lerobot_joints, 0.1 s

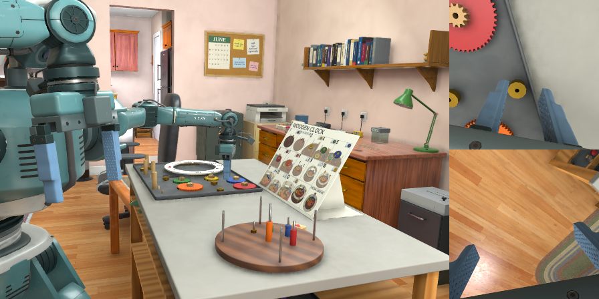R joints 140 51 -109 118 -60 91 -117, 363 -199 283, 12 0 -99, 0 100 0, 110. L joints 87 103 -91 70 -88 87 -21, 238 717 77, 0 0 -100, 22 -98 0, 36. Torso joints 322. Base. Camera 718 -620 424, -34 92 -17, 94 35 3
{"right_j1.pos": 139.8, "right_j2.pos": 51.3, "right_j3.pos": -109.1, "right_j4.pos": 118.3, "right_j5.pos": -60.1, "right_j6.pos": 91.4, "right_j7.pos": -117.0, "right_grip.pos": 100, "left_j1.pos": 87.4, "left_j2.pos": 103.3, "left_j3.pos": -90.8, "left_j4.pos": 70.1, "left_j5.pos": -88.5, "left_j6.pos": 87.0, "left_j7.pos": -20.7, "left_grip.pos": 33, "t1.pos": 322.3, "forward.pos": 0.0, "left.pos": 0.0, "turn_left.pos": 0.0}

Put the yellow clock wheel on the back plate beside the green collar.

{"right_j1.pos": 139.9, "right_j2.pos": 51.0, "right_j3.pos": -109.0, "right_j4.pos": 118.4, "right_j5.pos": -60.0, "right_j6.pos": 91.4, "right_j7.pos": -116.8, "right_grip.pos": 100, "left_j1.pos": 87.4, "left_j2.pos": 103.3, "left_j3.pos": -91.0, "left_j4.pos": 69.7, "left_j5.pos": -88.2, "left_j6.pos": 86.9, "left_j7.pos": -21.0, "left_grip.pos": 33, "t1.pos": 322.3, "forward.pos": -5.4, "left.pos": 6.5, "turn_left.pos": 0.0}
